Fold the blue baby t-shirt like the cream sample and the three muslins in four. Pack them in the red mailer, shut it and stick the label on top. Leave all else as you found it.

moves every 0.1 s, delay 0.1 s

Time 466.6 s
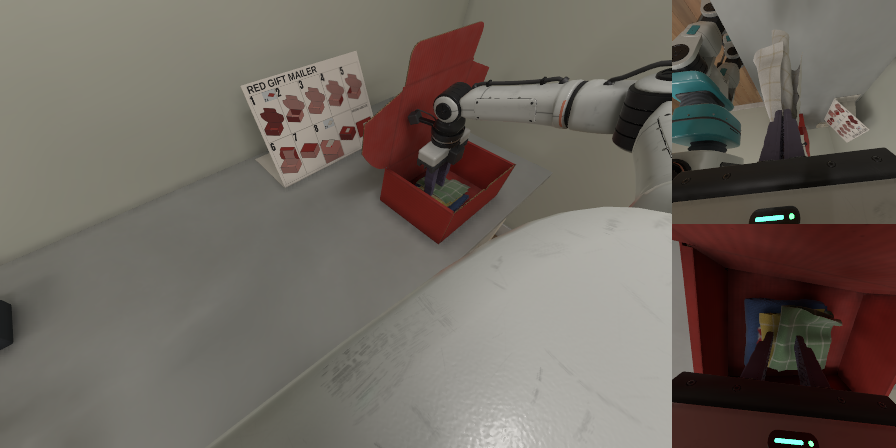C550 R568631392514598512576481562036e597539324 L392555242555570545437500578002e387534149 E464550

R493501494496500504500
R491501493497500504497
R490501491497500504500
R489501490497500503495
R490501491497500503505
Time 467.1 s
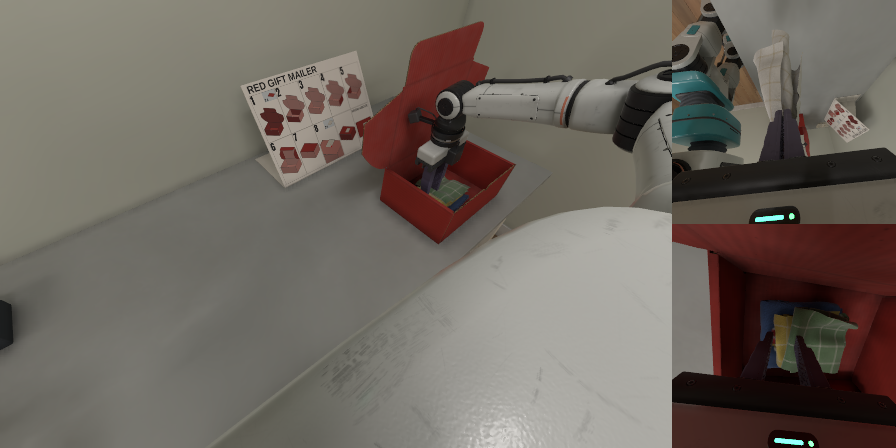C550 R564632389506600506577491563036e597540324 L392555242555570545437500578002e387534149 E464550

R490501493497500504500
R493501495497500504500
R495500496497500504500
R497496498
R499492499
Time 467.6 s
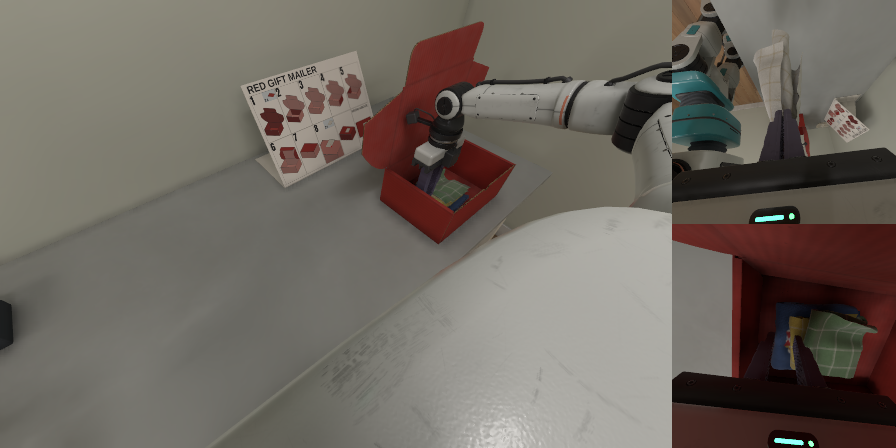C550 R560632385500600500577500564031e597540324 L392555242555570545437500578002e387534149 E464550

R500487500500500500503
R501483500
R500480500501500499500
R500479499
R499477498501500499500
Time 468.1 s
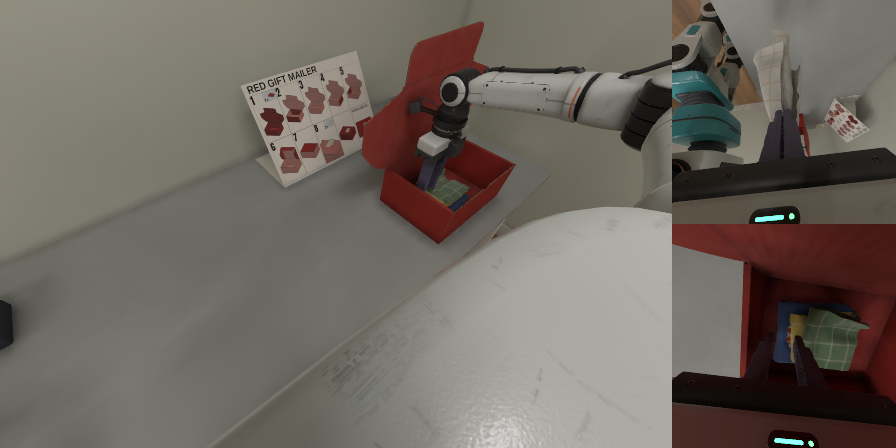C550 R559624385500600501577500564034e599538323 L392555242555570545437500578002e387534149 E464550

R500476497
R499473496501500498500
R499471495
R499468495
R499469495500501499500
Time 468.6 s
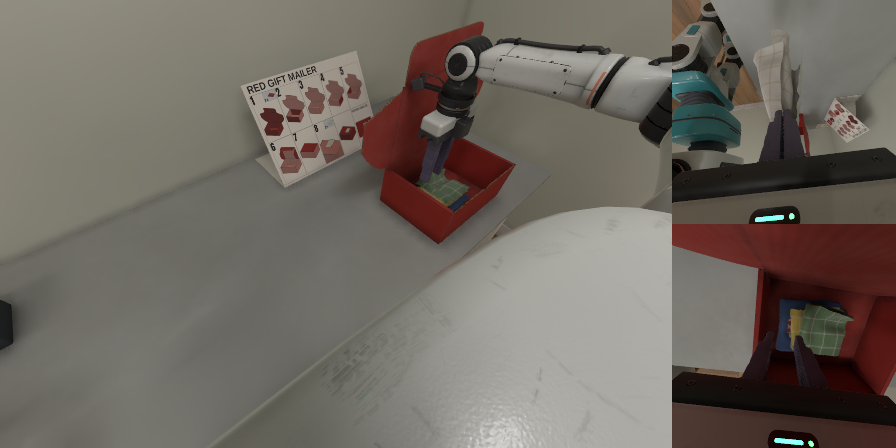C550 R559608383502600503577496564034e602535320 L392555242555570545437500578002e388534149 E464550

R499481497
R500494499500500499500
hold
hold
E502500
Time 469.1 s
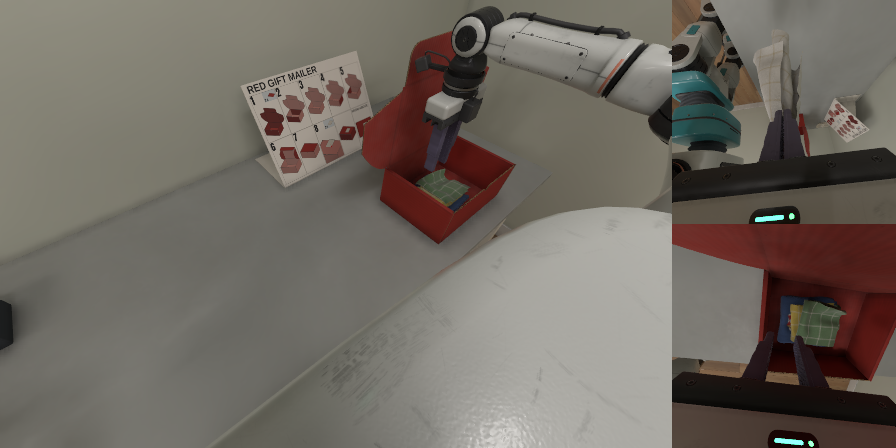C550 R559602381504600503577495563034e602535320 L392555242555570545437500578002e387534149 E464550

E517502
E545504
E579507
E609510
E629512
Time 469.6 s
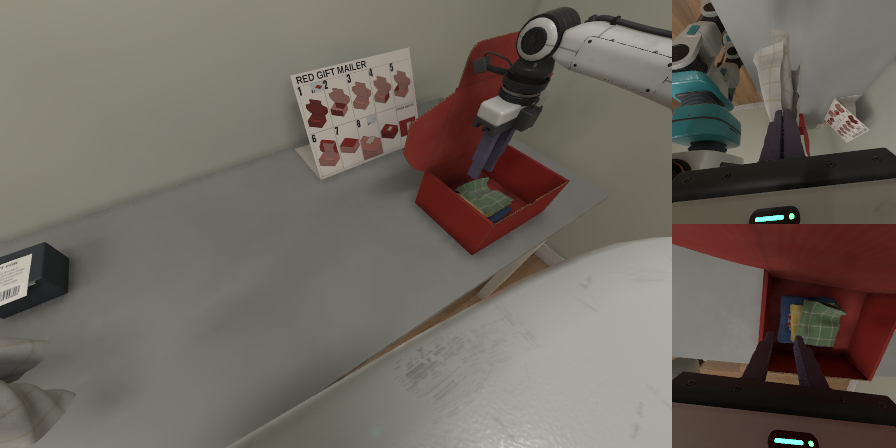C551 R590601366504600502589495545034e619534296 L396555265563570532455500589002e373533175 E476551

E634513
E624512
E601509
E566506
hold
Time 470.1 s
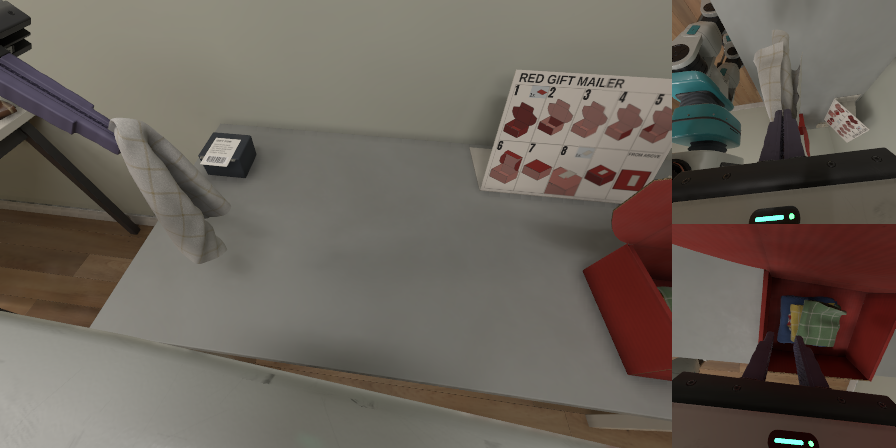C554 R653600284505600499598495482034e634533211 L438554321570570487518500598002e365532264 E514555

hold
hold
hold
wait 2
R486498502500494501503
R472495505500487501505
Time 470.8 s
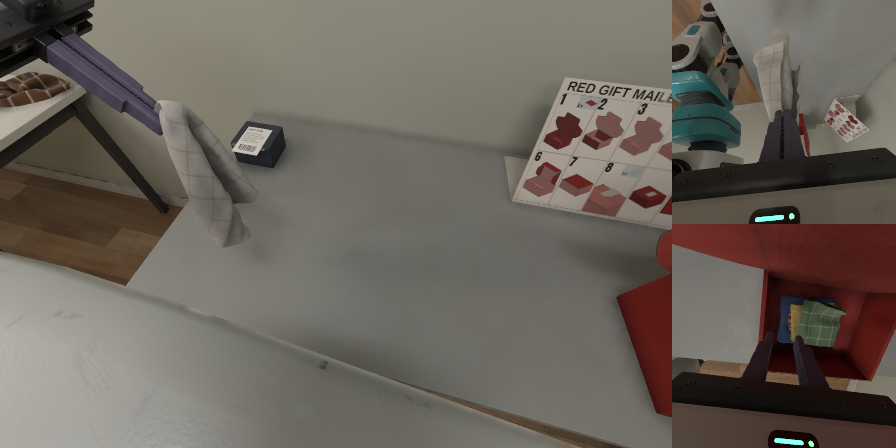C555 R656600272505600499597495475034e632533200 L445553325569570482526500597002e368532274 E518555

R466494505500485501500
R466495505500485502503
R467496505500485503500
R467497506500485503503e499497503
R467497507500485502500e499496505
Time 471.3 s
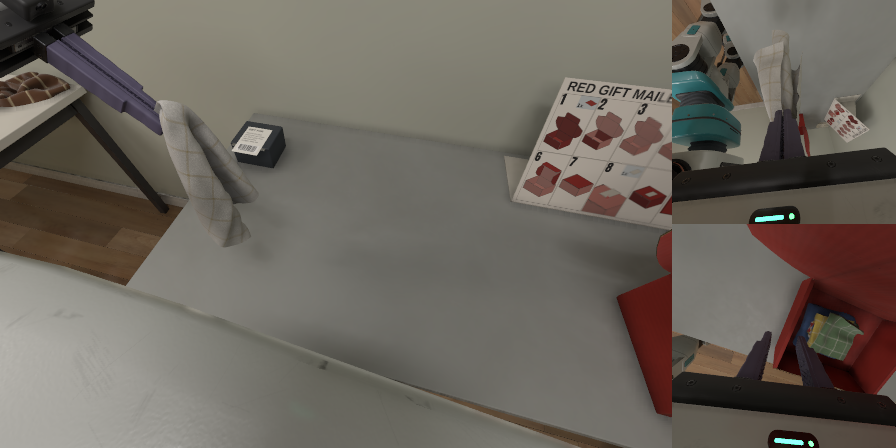C555 R640597275502600500600498501042e632533200 L445553325569570482526500597002e368532274 E518555

R468498508501486502500e500498506 L500500500500500501500
R468499508504488505500e499499500 L500501500500500502500
R468500509507490508500 L501500500501500504500
R468500508509491509500 L502500499502500505500
R468500508509491509500 L503501499501500506500
